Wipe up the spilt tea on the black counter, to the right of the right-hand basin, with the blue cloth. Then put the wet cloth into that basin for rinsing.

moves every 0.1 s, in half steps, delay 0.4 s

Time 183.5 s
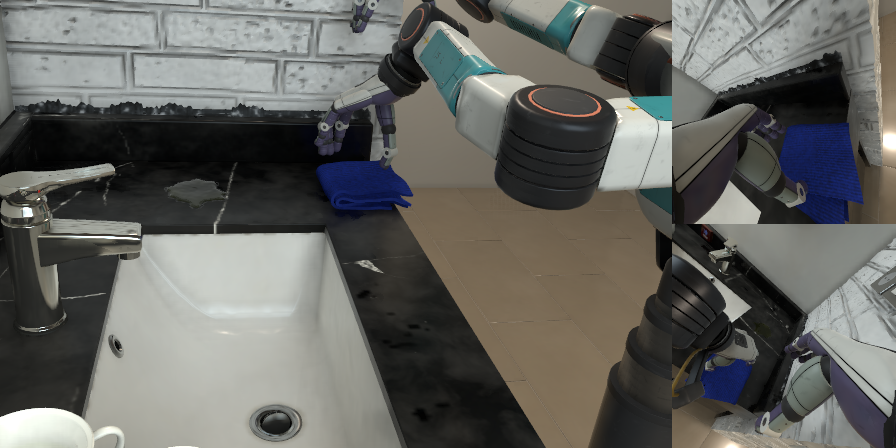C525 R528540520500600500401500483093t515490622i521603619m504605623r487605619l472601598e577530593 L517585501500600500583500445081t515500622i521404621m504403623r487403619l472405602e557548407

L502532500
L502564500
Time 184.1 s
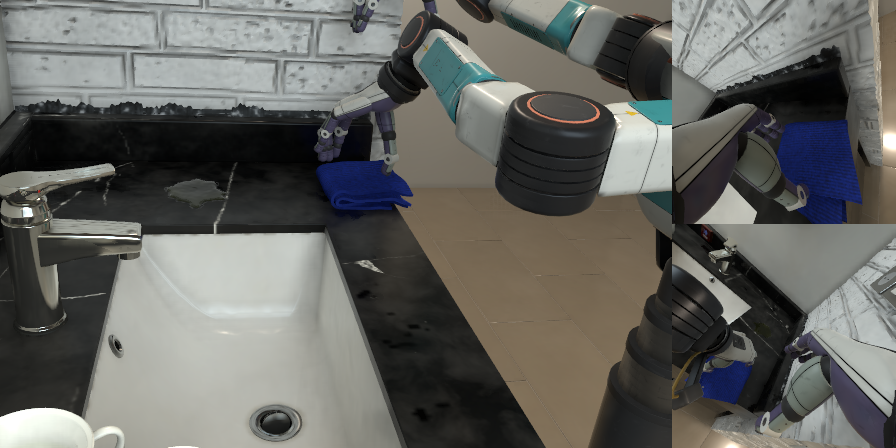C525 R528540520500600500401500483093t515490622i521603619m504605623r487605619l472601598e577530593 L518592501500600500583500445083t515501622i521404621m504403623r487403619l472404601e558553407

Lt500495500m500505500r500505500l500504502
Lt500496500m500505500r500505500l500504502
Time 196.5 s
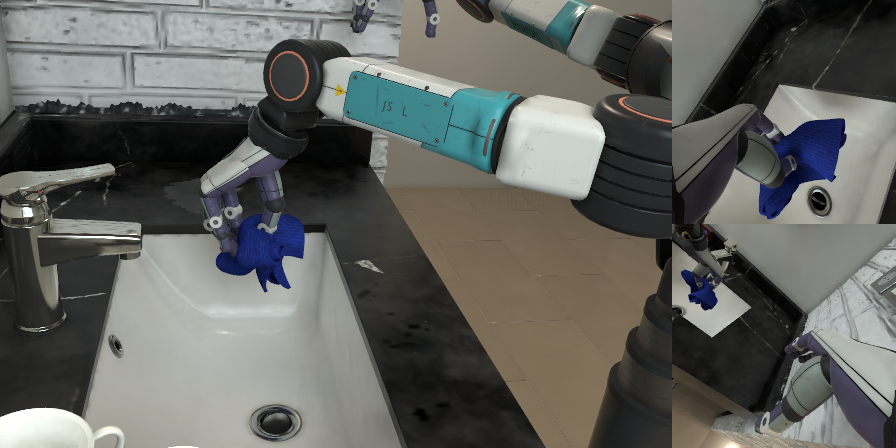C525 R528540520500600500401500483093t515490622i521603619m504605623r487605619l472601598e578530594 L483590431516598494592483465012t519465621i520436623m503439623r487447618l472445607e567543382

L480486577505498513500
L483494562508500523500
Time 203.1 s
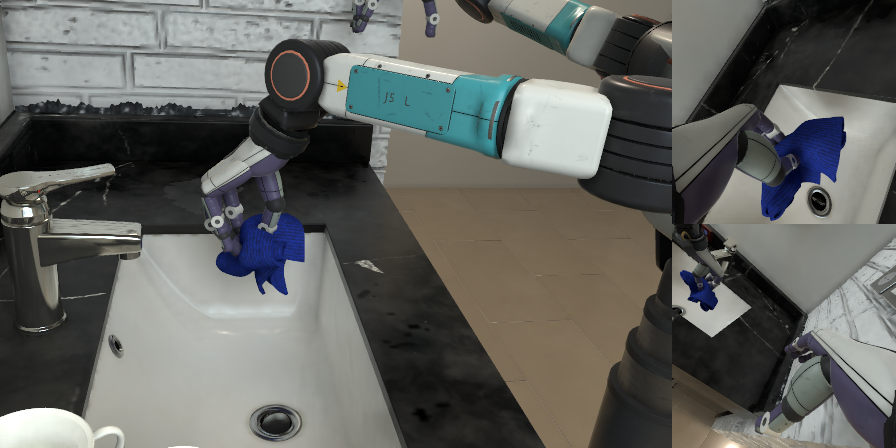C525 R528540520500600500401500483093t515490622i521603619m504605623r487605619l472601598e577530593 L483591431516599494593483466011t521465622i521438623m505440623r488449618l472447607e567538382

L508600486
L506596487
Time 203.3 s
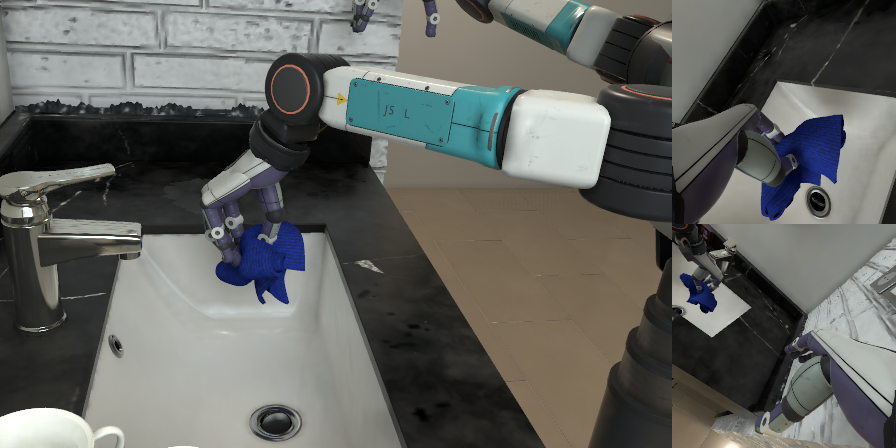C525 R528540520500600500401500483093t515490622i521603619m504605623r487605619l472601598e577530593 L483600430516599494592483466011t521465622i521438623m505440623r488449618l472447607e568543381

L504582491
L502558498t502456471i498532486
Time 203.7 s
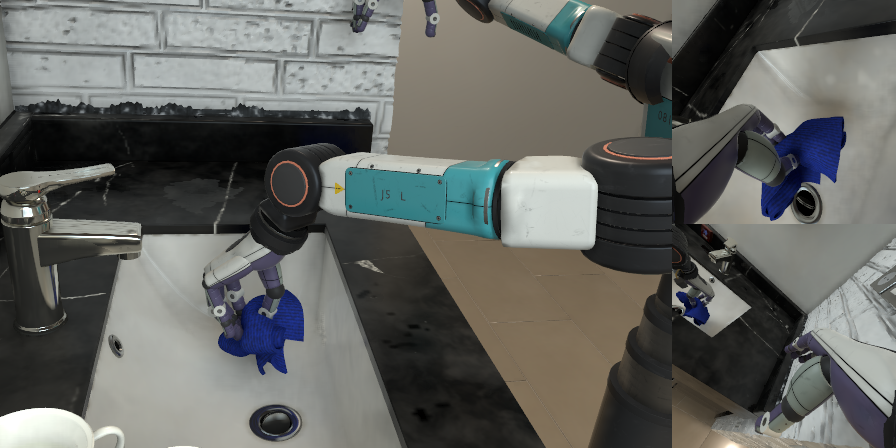C525 R528540520500600500401500483093t515490622i521603619m504605623r487605619l472601598e578530594 L484622426516599494592483466011t521465622i521438623m506441623r488449618l472447607e569554381

Lt494514500i499488500m499485500r500479502l500479501
Lt493517500i497487500m499485500r500483500l501483500
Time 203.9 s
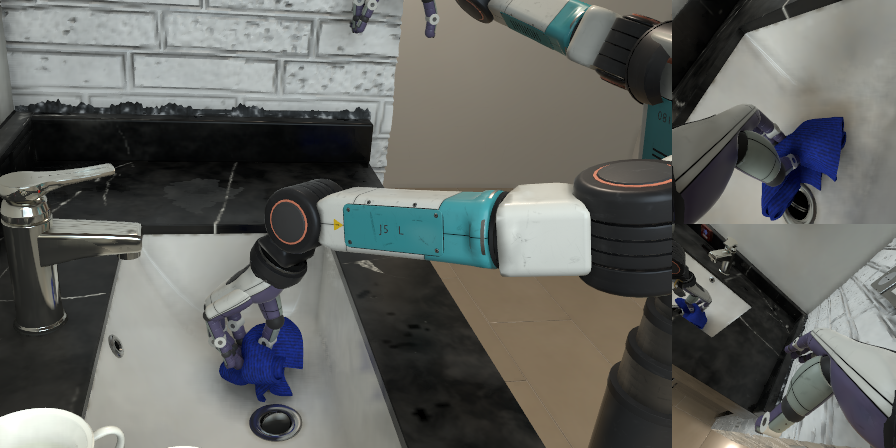C525 R528540520500600500401500483093t515490622i521603619m504605623r487605619l472601598e577530594 L484629426516599495592483466011t521465622i521438623m506441623r488449618l472447607e569558381

Lt494516500i498488500m500487500r500488500
Lt496511499i499492500m500491500l501494499
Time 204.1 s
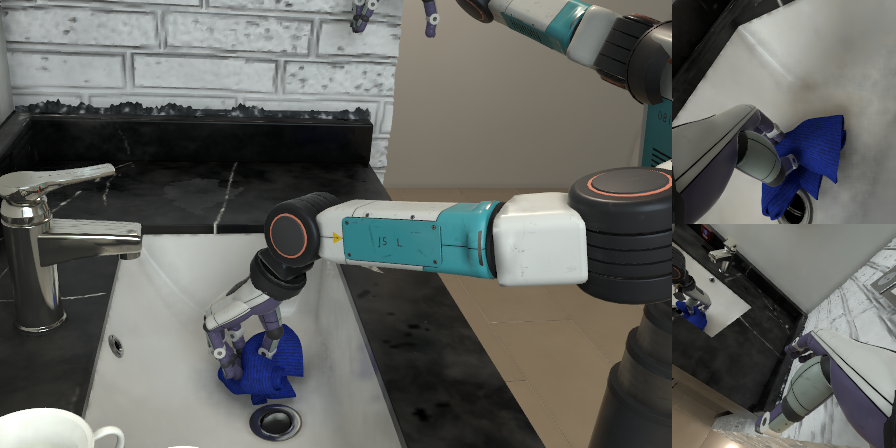C525 R528540520500600500401500483093t515490622i521603619m504605623r487605619l472601598e578530594 L484631426516599494593483466014t521466622i524436623m505438623r487443619l471441608e569559382

Lt499503500r500497500
Lt501498500i500497499
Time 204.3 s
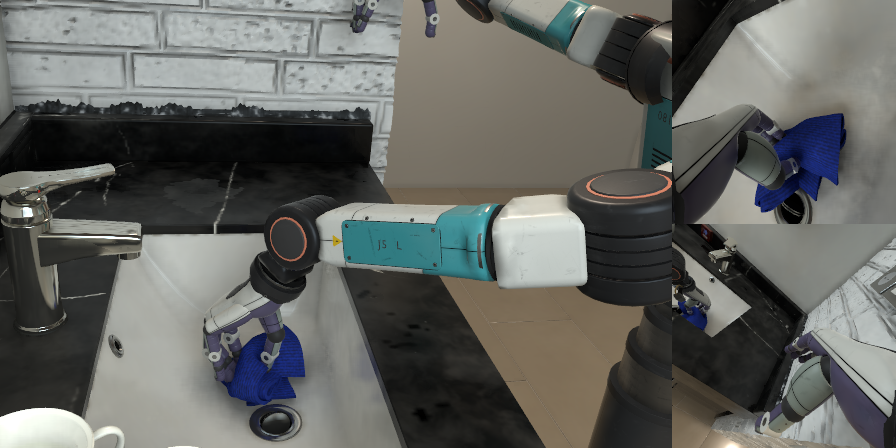C525 R528540520500600500401500483093t515490622i521603619m504605623r487605619l472601598e578530594 L484632426516599494593483466033t517476622i521428623m504428623r487429620l472428608e569559382

Lt502484497i500508499m500504499r500503500l500502500
Lt503470491i500518498m500509498
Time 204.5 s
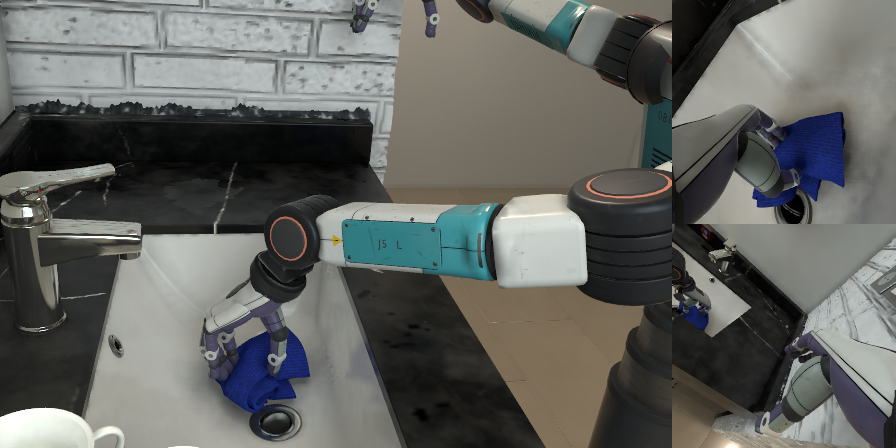C525 R528540520500600500401500483093t515490622i521603619m504605623r487605619l472601598e578530594 L484631426516599494593483466046t514484622i520422623m504422623r487424620l472424608e569559382

Li500518498m500510498r500504500l500503500
L502492500t502487496i500508499m500504500r500499501l500499500
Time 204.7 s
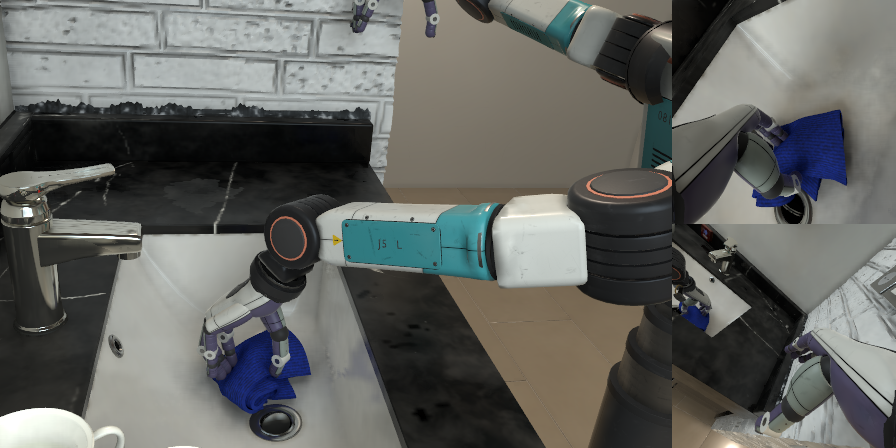C525 R528540520500600500401500483093t515490622i521603619m504605623r487605619l472601598e578530594 L484631426516599494593483466049t514484622i520421623m504420623r487423620l473422607e569559382

L502476502t500513505i500489501m500488503r500486502l499489498
L502450500t500534506i501472499m500475502r500474501l499479494e500468490
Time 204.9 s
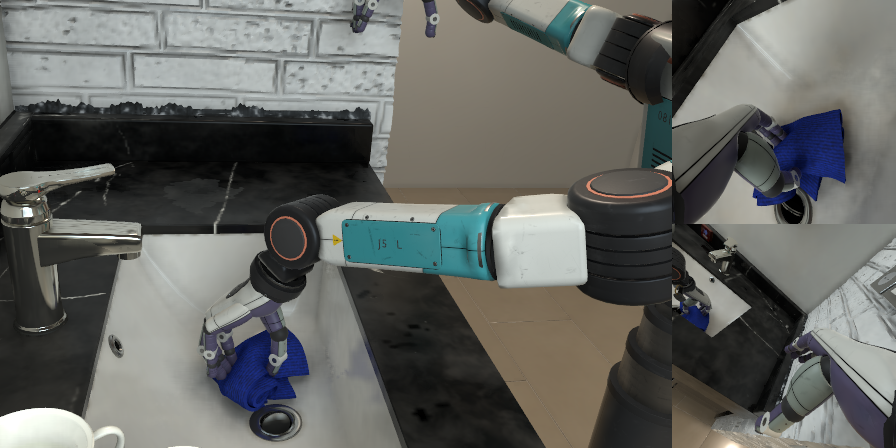C525 R528540520500600500401500483093t515490622i521603619m504605623r487605619l472601598e577530594 L484631426516599494593483466031t515471619i520427622m504424622r487426620l473424607e569559382

L502424498t500541504i501470497m500472501r500473499l500480493e501454486
L506408497500502502500t500532500i501476495m500478499r500483498e506452480
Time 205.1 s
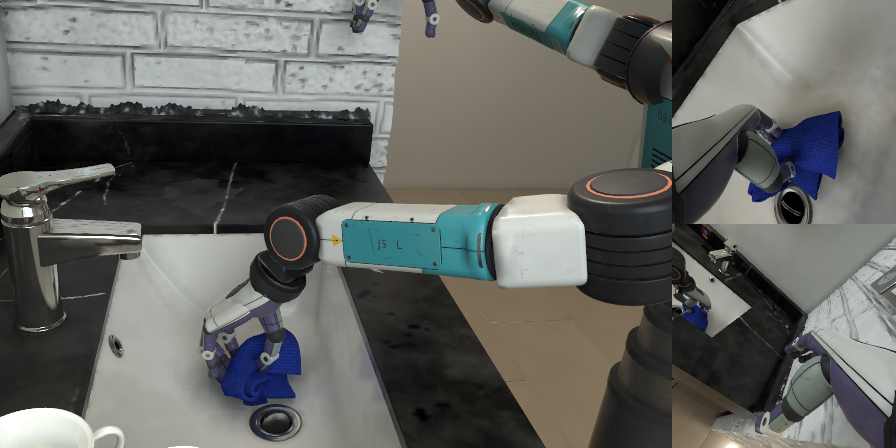C525 R528540520500600500401500483093t515490622i521603619m504605623r487605619l472601598e577530594 L485631426516599494592483466021t515465618i520431622m504428621r487427620l472425607e569559382

L509406496t500518498i500489497m500489499l500492496
L515406495501500504500t500507498r500496499
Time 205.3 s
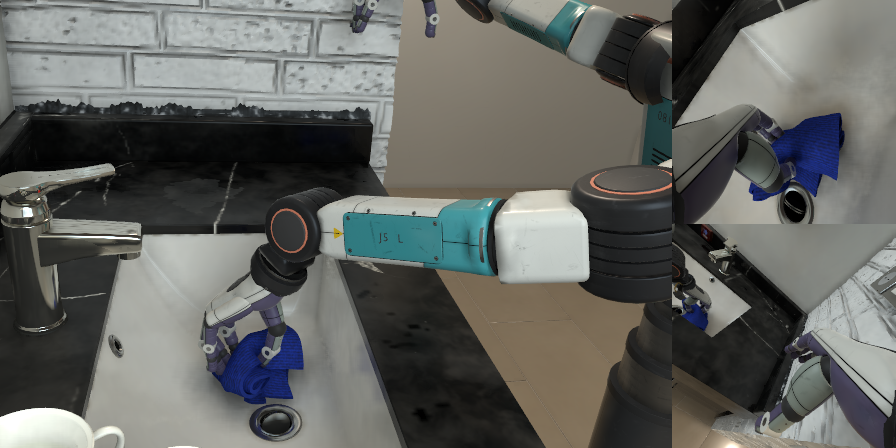C525 R528540520500600500401500483093t515490622i521603619m504605623r487605619l472601598e577530594 L485626426516599494593483466044t515477622i521419623m504416624r487414622l472415605e569556381

L521408494503500507500t500502499
L527408493504500511500l500499499e533458459
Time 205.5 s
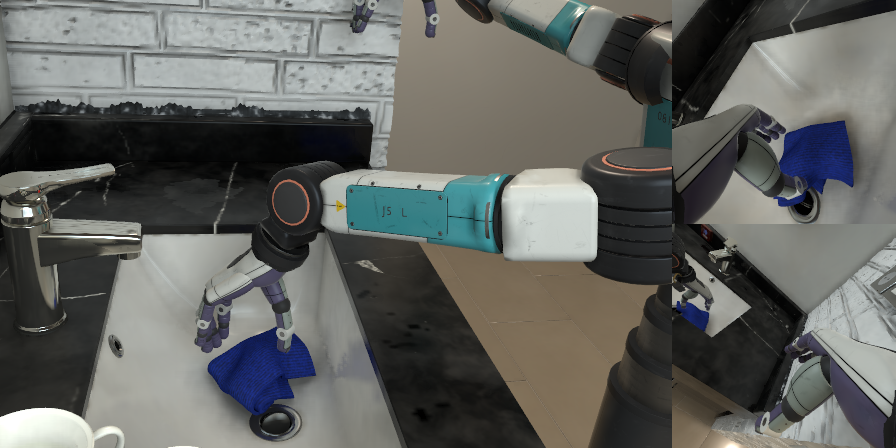C525 R528540520500600500401500483093t515490622i521603619m504605623r487605619l472601598e577530593 L485616426515599494592484466089t515503623i521400620m504399624r487398620l472403601e570550378

L531408492505500513500e537458458
L531408492507500513500e539464460
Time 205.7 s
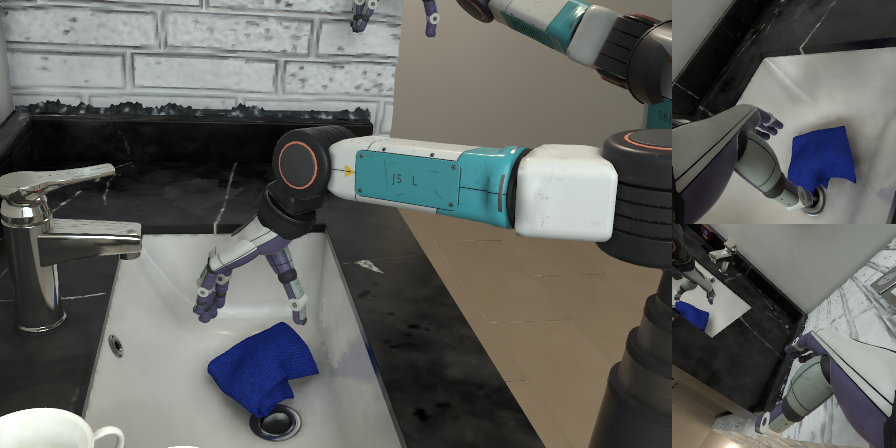C525 R528540520500600500401500483093t515490622i521603619m504605623r487605619l472601598e578530594 L487606425514599495593485466093t515510622i521396619m504395623r487396620l472400599e571546375

L531410492506500511500e536466467
L523430494504500509500
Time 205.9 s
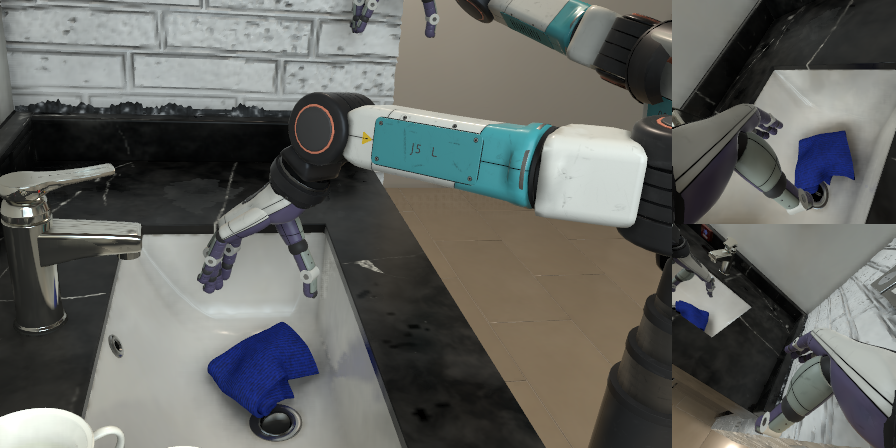C525 R528540520500600500401500483093t515490622i521603619m504605623r487605619l472601598e578530594 L489596424509599496593490465093t515510622i521396619m504395623r487394619l472399599e575541371

L512468498
L502496500
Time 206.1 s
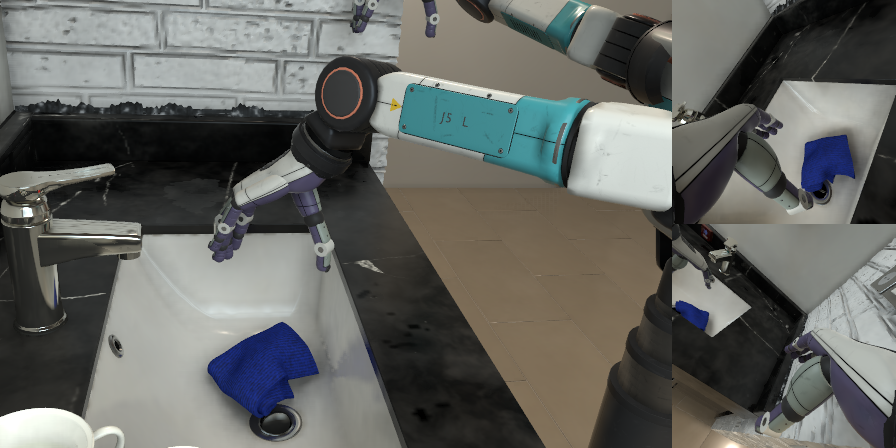C525 R528540520500600500401500483093t515490622i521603619m504605623r487605619l472601598e578530594 L492586424504600498594496465093t515510622i521396619m504395623r487394619l472399598e579537366

hold
hold
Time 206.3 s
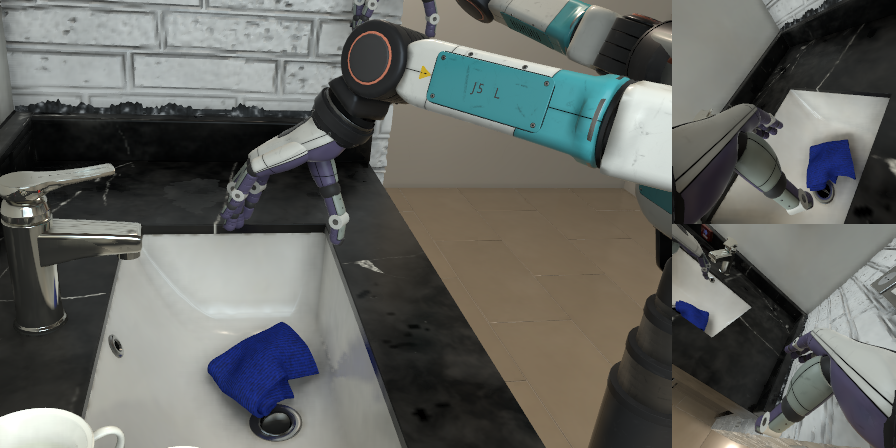C525 R528540520500600500401500483093t515490622i521603619m504605623r487605619l472601598e578530594 L495577423500600500594500465093t515510622i521396619m504395623r487394619l472399598e583534363

hold
hold
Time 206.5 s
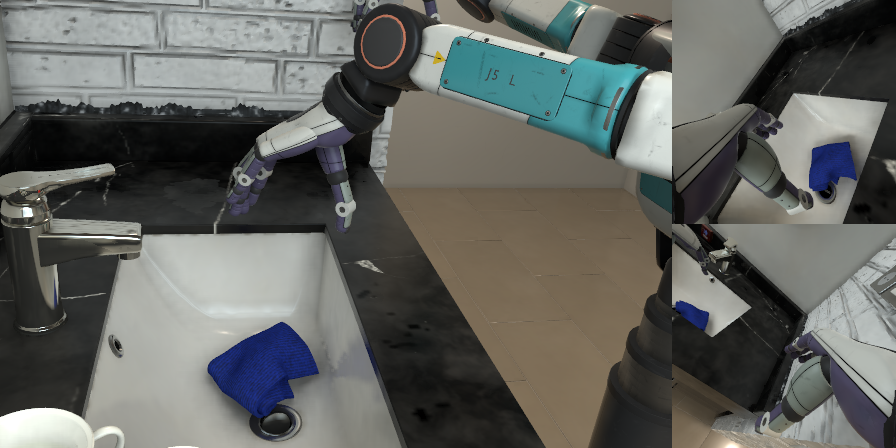C525 R528540520500600500401500483093t515490622i521603619m504605623r487605619l472601598e578530594 L495577423499600500594501465093t515510622i521396619m504395623r487394619l472399598e583534363

hold
hold
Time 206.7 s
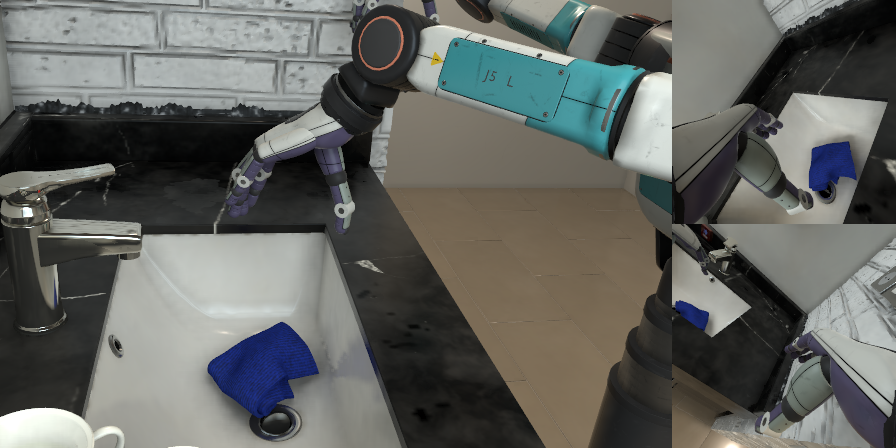C525 R528540520500600500401500483093t515490622i521603619m504605623r487605619l472601598e578530594 L495577423500600500594500465093t515510622i521396619m504395623r487394619l472399598e583534363

hold
hold
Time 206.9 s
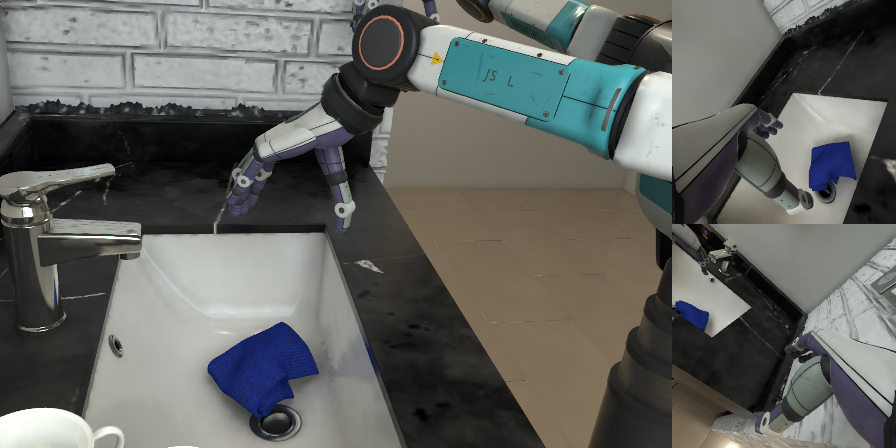C525 R528540520500600500401500483093t515490622i521603619m504605623r487605619l472601598e578530594 L495577423500600500594500465093t515510622i521396619m504395623r487394619l472399598e583534363

hold
hold
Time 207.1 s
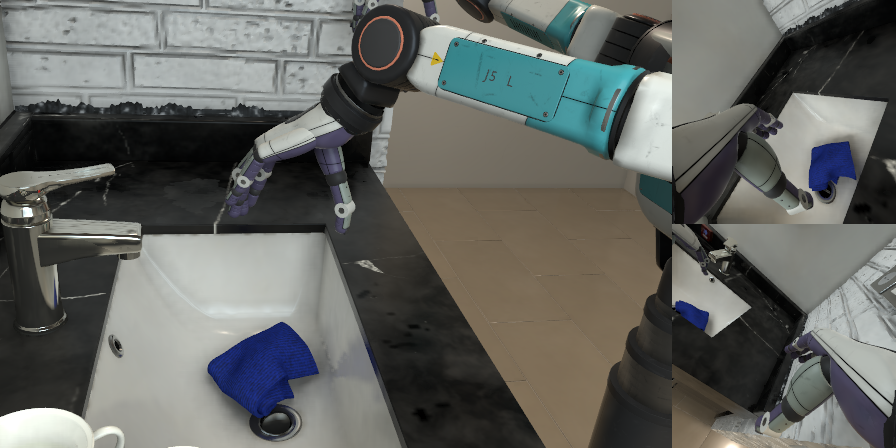C525 R528540520500600500401500483093t515490622i521603619m504605623r487605619l472601598e578530594 L495577423500600500594500465093t515510622i521396619m504395623r487394619l472399598e583534363

hold
hold
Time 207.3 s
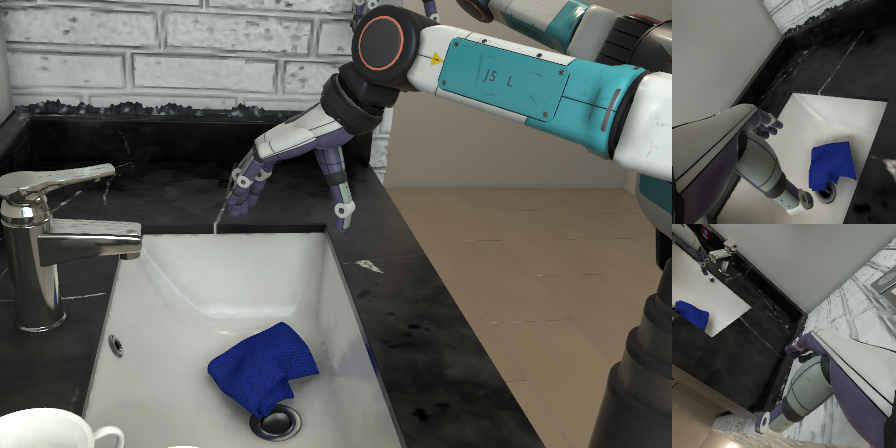C525 R528540520500600500401500483093t515490622i521603619m504605623r487605619l472601598e578530594 L495577423500600500594500465093t515510622i521396619m504395623r487394619l472399598e583534363

hold
hold
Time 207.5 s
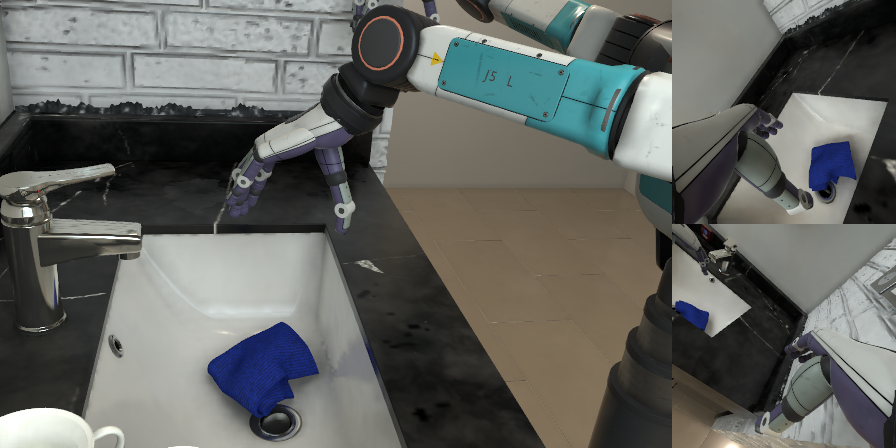C525 R528540520500600500401500483093t515490622i521603619m504605623r487605619l472601598e578530594 L495577423500600500594500465093t515510622i521396619m504395623r487394619l472399598e583534363

hold
hold
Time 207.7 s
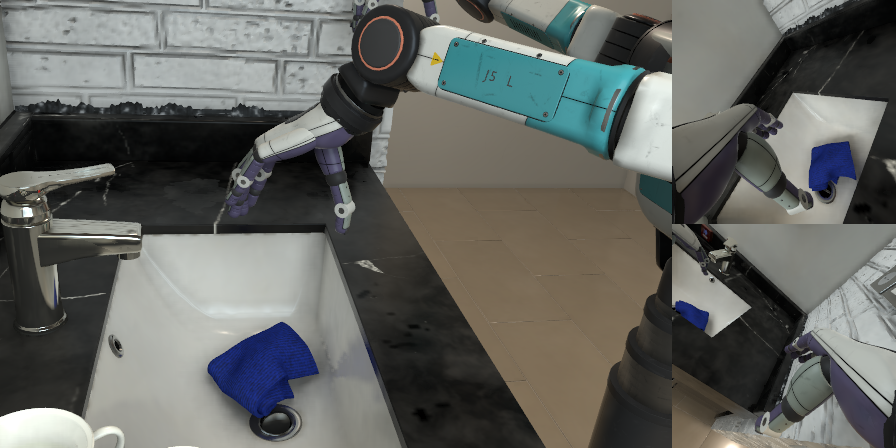C525 R528540520500600500401500483093t515490622i521603619m504605623r487605619l472601598e578530594 L495577423500600500594500465093t515510622i521396619m504395623r487394619l472399598e583534363

hold
hold
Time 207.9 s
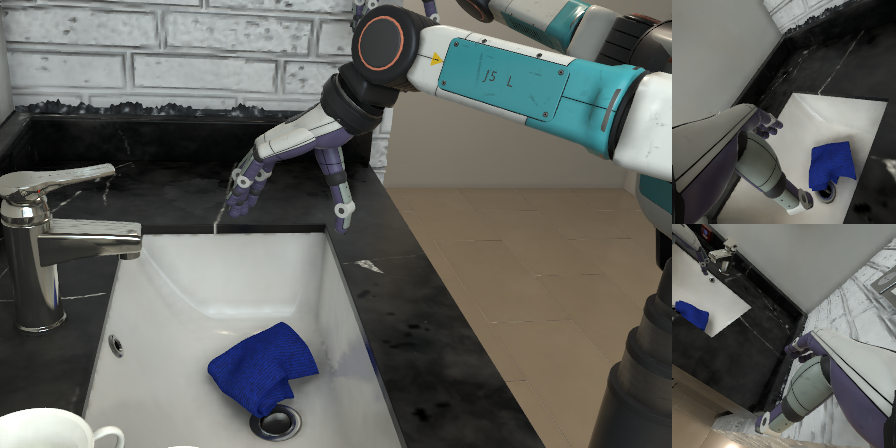C525 R528540520500600500401500483093t515490622i521603619m504605623r487605619l472601598e578530594 L495577423500600500594500465093t515510622i521396619m504395623r487394619l472399598e583534363

done
